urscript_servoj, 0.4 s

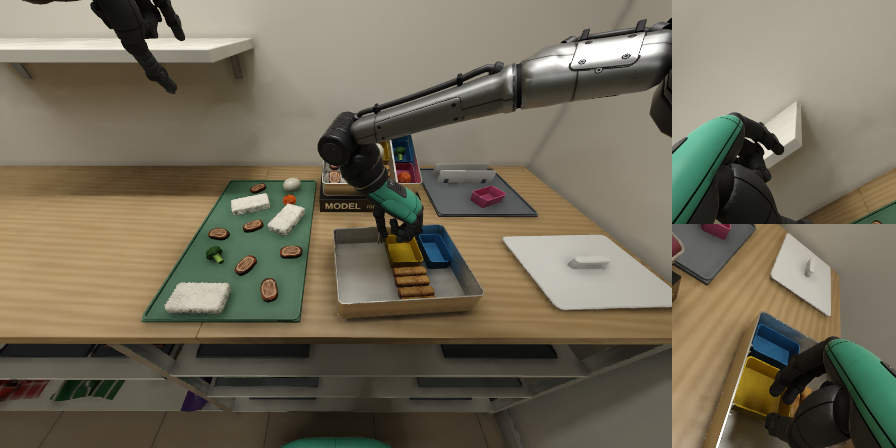R joints 129 14 -125 92 109 -100 161, 480 -117 76, 0 0 -100, -14 -99 0, 15, tips 15 32 125, 24 61 125, 6 62 125, -10 40 66, -21 39 59. L joints 116 68 -71 123 56 -74 57, 535 219 362, 58 -1 -82, -82 0 -58, 48, tips 15 -4 124, 15 -90 125, 6 -44 74, -10 -40 66, -22 -39 59. Torso joints 224. Base. Head 0 34. Camera 153 -1 400, 74 -1 -67, -1 -100 0
servoj([2.2527, 0.2382, -2.1895, 1.6003, 1.9067, -1.7537, 2.8125]) # right
rq_move(216) # right
set_thumb([0.015, 0.032, 0.125]) # right
set_index([0.024, 0.061, 0.125]) # right
set_middle([0.006, 0.062, 0.125]) # right
set_ring([-0.010, 0.040, 0.066]) # right
set_little([-0.021, 0.039, 0.059]) # right
servoj([2.0324, 1.1856, -1.2404, 2.1477, 0.9773, -1.2941, 0.9941]) # left
rq_move(127) # left
set_thumb([0.015, -0.004, 0.124]) # left
set_index([0.015, -0.090, 0.125]) # left
set_middle([0.006, -0.044, 0.074]) # left
set_ring([-0.010, -0.040, 0.066]) # left
set_little([-0.022, -0.039, 0.059]) # left
set_torso([0.224])
set_base([0.000, 0.000, 0.0000])
set_head([-0.0061, 0.5908])

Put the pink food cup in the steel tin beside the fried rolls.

servoj([2.3898, 0.2934, -2.1439, 1.6743, 1.8633, -1.7889, 2.5959]) # right
rq_move(208) # right
set_thumb([0.015, 0.030, 0.125]) # right
set_index([0.024, 0.063, 0.125]) # right
set_middle([0.006, 0.063, 0.125]) # right
set_ring([-0.010, 0.041, 0.065]) # right
set_little([-0.021, 0.040, 0.059]) # right
rq_move(126) # left
set_thumb([0.015, -0.003, 0.124]) # left
set_little([-0.021, -0.040, 0.059]) # left
set_base([0.000, 0.000, 0.0001])
set_head([-0.0048, 0.5896])
